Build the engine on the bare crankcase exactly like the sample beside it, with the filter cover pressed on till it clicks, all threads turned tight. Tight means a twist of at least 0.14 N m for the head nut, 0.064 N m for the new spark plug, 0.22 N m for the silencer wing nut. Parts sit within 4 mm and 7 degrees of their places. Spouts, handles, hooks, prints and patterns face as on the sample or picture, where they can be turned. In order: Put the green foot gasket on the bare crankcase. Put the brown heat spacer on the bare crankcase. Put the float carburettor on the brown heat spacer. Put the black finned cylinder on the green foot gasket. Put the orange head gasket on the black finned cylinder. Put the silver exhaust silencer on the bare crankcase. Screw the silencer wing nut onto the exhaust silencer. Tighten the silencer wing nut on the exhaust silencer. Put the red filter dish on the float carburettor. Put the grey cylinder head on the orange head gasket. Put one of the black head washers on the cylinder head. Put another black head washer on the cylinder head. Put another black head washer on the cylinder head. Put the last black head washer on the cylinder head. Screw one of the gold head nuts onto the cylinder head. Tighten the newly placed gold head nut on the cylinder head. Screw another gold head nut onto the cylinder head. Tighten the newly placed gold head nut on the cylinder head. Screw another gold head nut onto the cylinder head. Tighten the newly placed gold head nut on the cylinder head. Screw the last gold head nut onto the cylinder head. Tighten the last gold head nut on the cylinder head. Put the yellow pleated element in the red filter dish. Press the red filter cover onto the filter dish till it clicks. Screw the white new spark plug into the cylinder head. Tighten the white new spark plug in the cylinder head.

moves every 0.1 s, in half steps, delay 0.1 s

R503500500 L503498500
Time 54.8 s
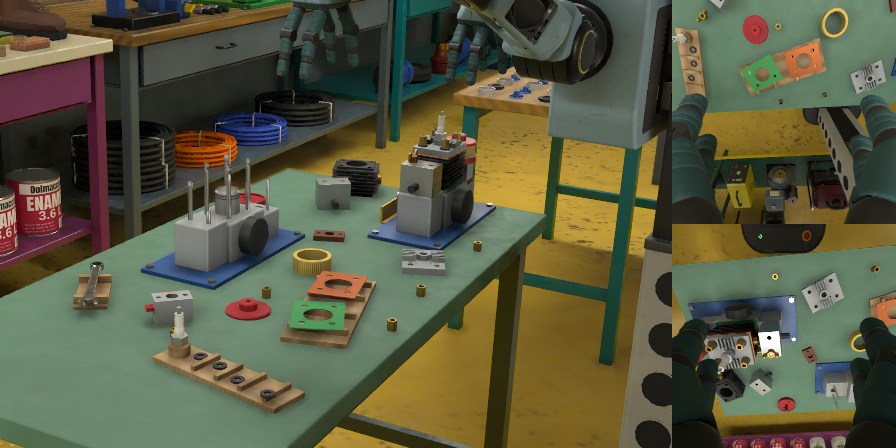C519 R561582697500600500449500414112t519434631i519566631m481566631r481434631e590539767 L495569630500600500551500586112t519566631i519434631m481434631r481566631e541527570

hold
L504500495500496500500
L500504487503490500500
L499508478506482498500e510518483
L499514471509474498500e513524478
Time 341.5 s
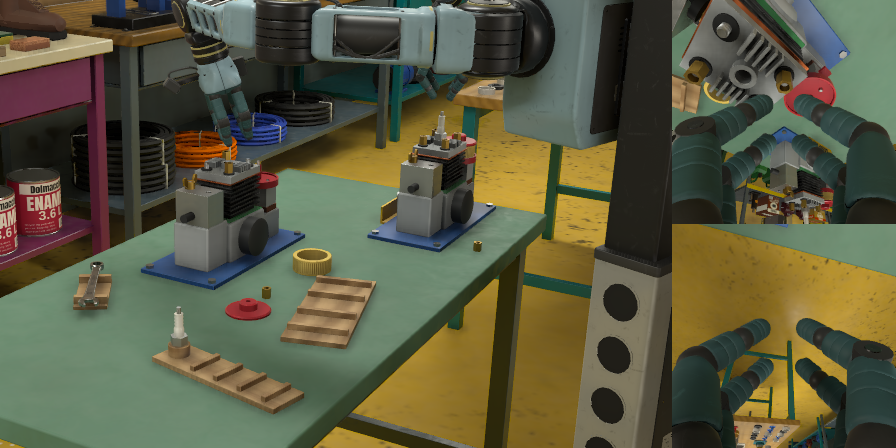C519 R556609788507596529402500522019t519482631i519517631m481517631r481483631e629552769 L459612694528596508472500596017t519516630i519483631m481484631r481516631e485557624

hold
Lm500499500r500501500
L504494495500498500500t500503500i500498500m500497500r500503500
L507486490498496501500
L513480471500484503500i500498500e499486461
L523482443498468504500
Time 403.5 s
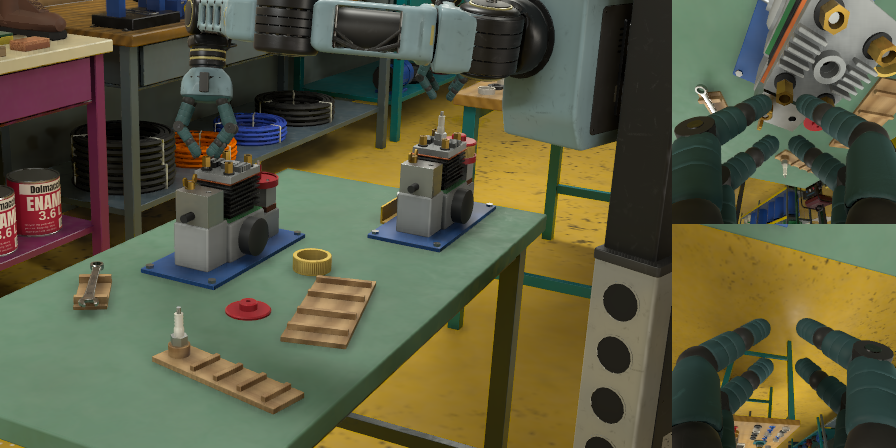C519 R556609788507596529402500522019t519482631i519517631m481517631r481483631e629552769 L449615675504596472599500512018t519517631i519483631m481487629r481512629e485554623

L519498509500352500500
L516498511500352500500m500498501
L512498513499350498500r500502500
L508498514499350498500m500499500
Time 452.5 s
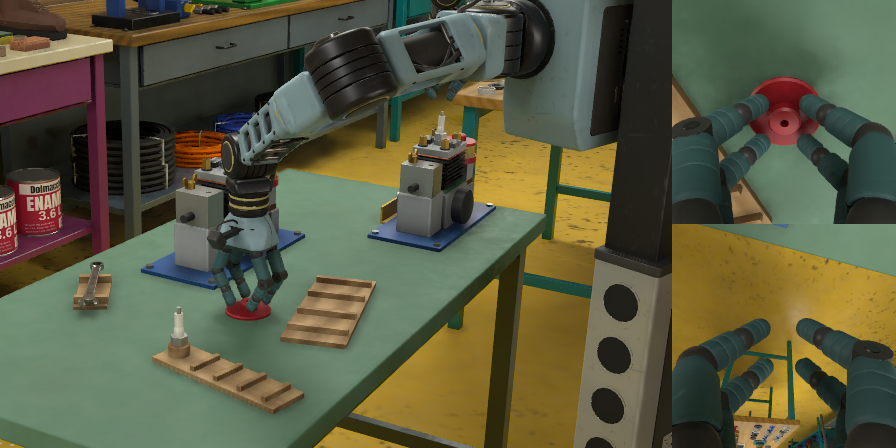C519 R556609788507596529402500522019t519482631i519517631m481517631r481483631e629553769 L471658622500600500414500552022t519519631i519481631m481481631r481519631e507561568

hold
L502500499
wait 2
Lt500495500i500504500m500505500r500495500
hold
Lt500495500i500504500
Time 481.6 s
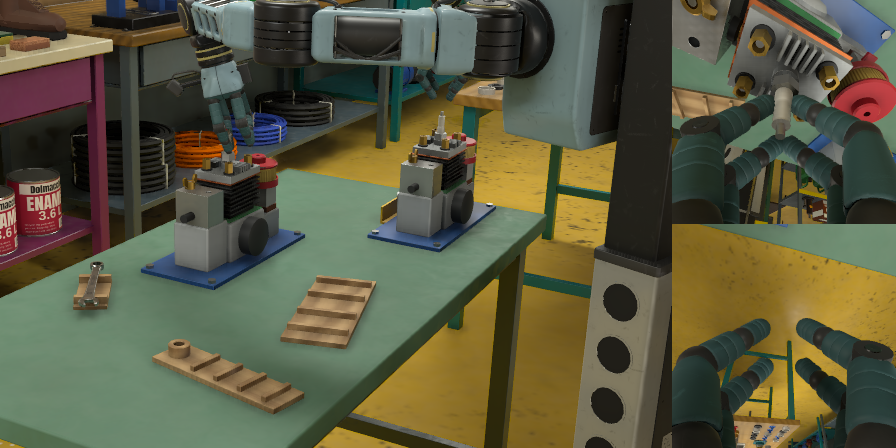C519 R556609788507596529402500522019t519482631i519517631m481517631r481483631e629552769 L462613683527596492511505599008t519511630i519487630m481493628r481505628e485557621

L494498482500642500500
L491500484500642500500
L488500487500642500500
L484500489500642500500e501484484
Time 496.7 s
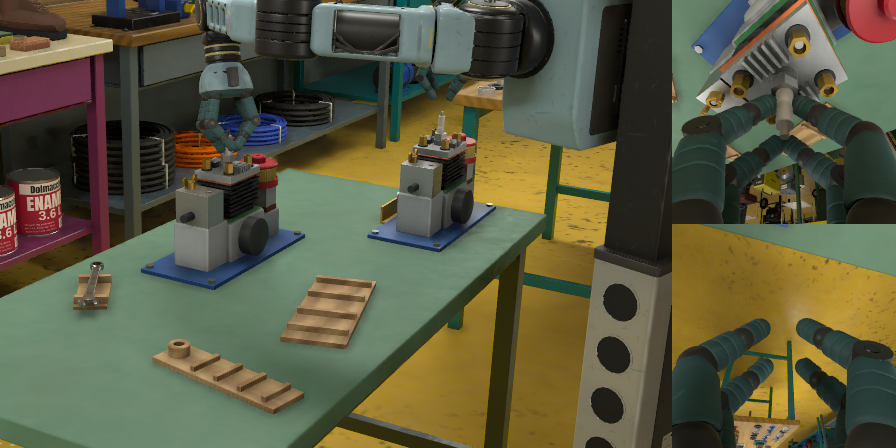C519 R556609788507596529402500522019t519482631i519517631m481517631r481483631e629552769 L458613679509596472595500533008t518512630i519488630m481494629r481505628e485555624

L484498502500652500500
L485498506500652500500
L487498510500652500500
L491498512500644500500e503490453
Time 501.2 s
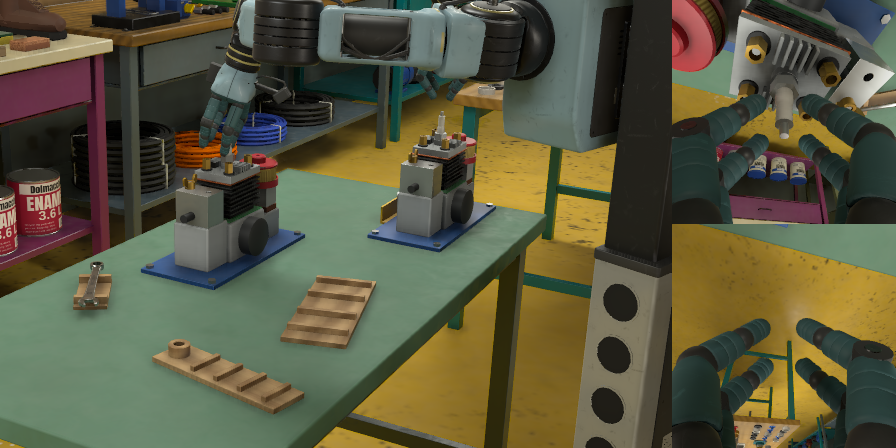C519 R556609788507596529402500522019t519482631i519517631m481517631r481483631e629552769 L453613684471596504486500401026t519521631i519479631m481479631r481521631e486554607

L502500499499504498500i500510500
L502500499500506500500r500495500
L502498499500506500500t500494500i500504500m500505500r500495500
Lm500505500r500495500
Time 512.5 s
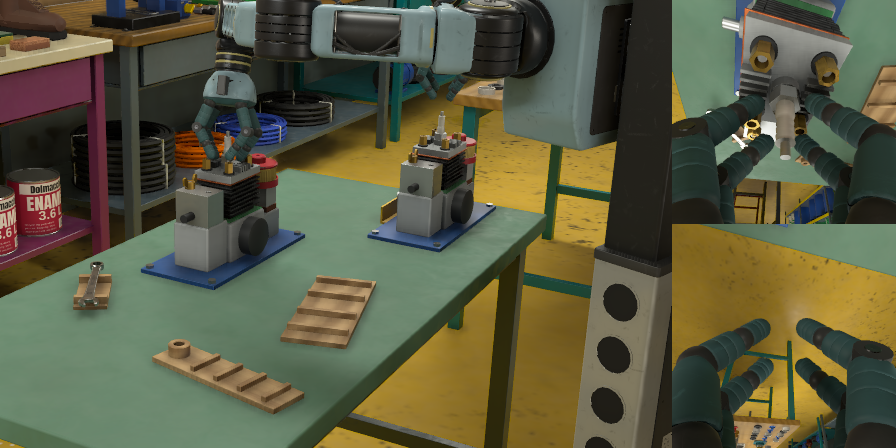C519 R556609788507596529402500522019t519482631i519517631m481517631r481483631e629552769 L456617679493595471597500477030t519524631i519477631m481481631r481519631e485556623

L502480499
L502458499t499499500
L502432499
L503424498
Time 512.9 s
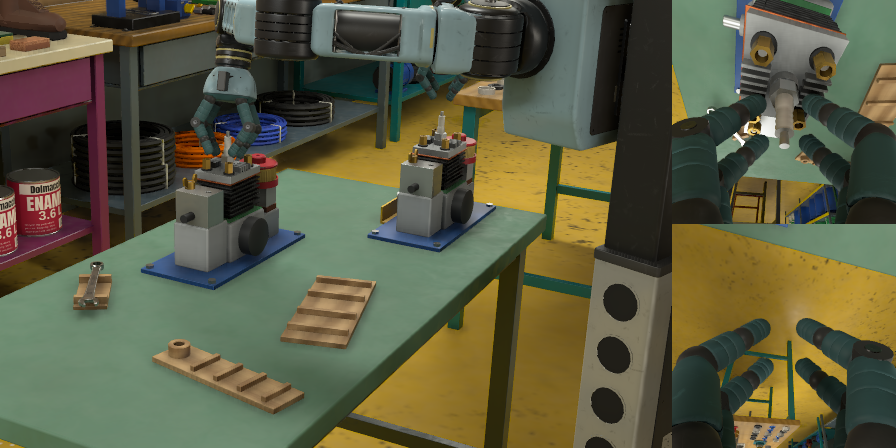C519 R556609788507596529403500522019t519482631i519517631m481517631r481483631e629552769 L456613679493595471597500477026t519521631i519479631m481480631r481521631e485554623

L503432498
L503454500
L502474499
L502490499
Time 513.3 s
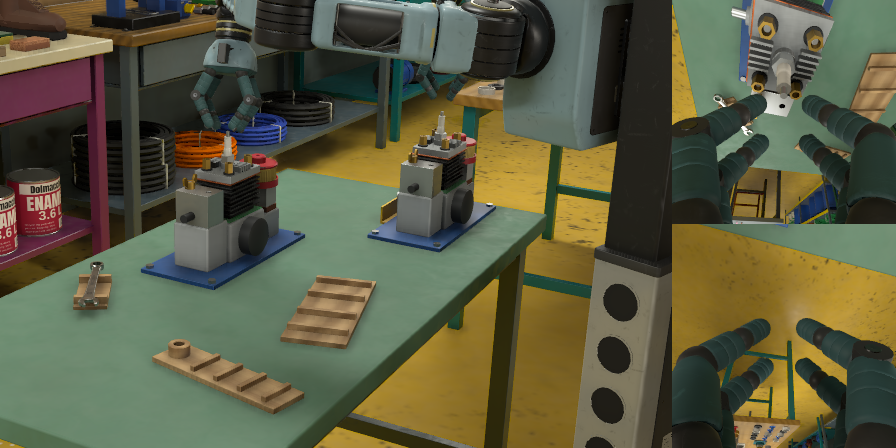C519 R556609788507596529402500522019t519482631i519517631m481517631r481483631e629552769 L456602679493596471597500477026t518521631i519479631m481479631r481521631e485551623

hold
hold
L507496490504500499500
L512492479509500498500
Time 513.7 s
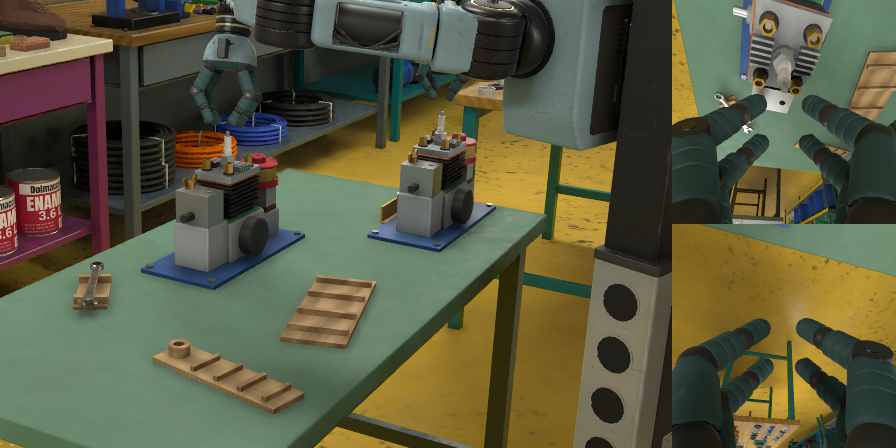C519 R556609788507596529402500522019t519482631i519517631m481517631r481483631e629552769 L456602679493595471597500477026t518521631i519479631m481479631r481521631e485551623

L521484457515500497500e501494437
L528476437522500496500
L538470417530500493500
L543472404534500492500
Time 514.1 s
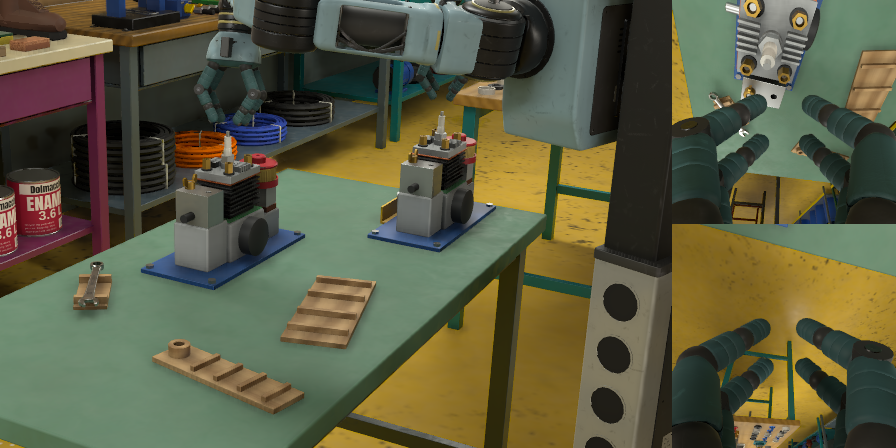C519 R556609788507596529402500522019t519482631i519517631m481517631r481483631e629552769 L459599673495598480597500477026t518521631i519479631m481479631r481521631e485550613

L542488409531498492500
L534506425527498493500
L524520452
L515524477509500496500
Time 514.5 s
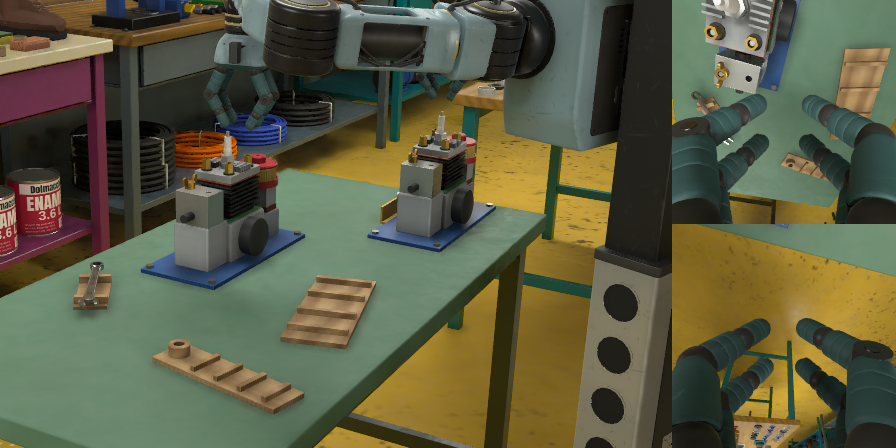C519 R556608787507596529403500522019t519482631i519517631m481517631r481483631e629552769 L465598659499600498597501477026t518521631i519479631m481479631r481521631e491553590

L508518491
hold
hold
hold
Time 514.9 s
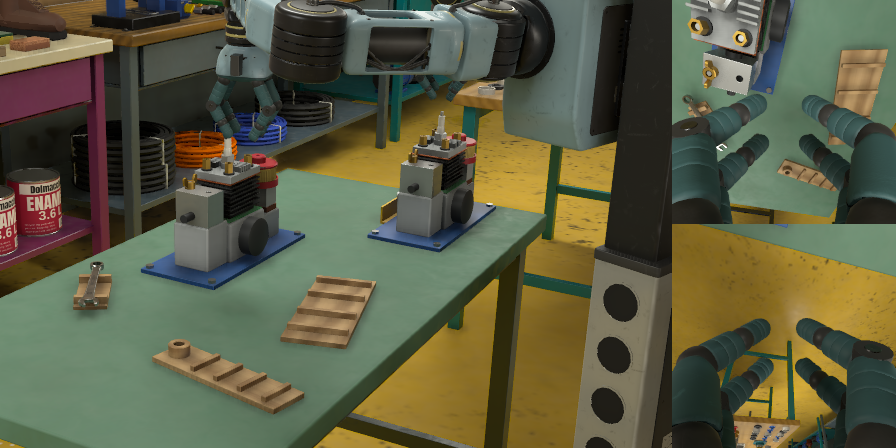C519 R556609788507596529402500522019t519482631i519517631m481517631r481483631e629552769 L466601657500600500597500477026t518521631i519479631m481479631r481521631e493554585

hold
hold
hold
hold
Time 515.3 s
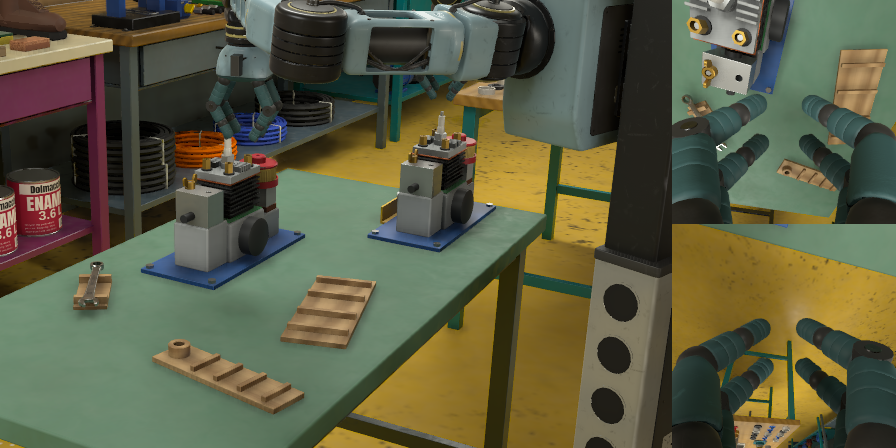C519 R556609788507596529402500522019t519482631i519517631m481517631r481483631e629552769 L466601657500600500597500477026t518521631i519479631m481479631r481521631e493554585

hold
hold
hold
hold
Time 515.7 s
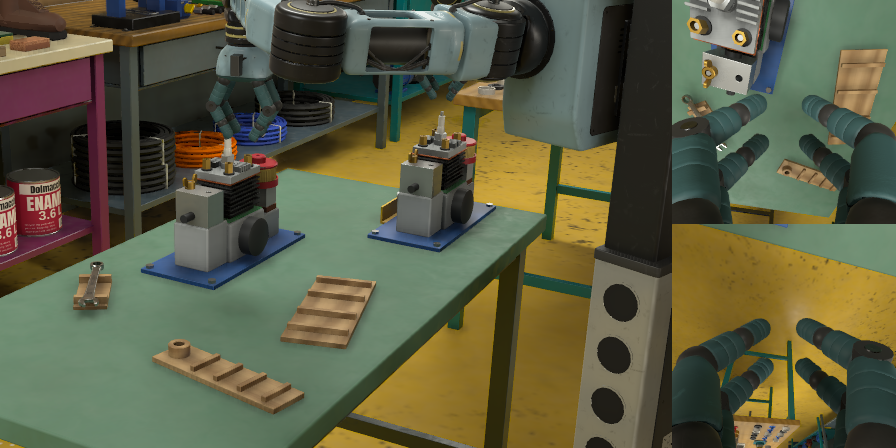C519 R556609788507596529402500522019t519482631i519517631m481517631r481483631e629552769 L466601657500600500597500477026t518521631i519479631m481479631r481521631e493554585

done
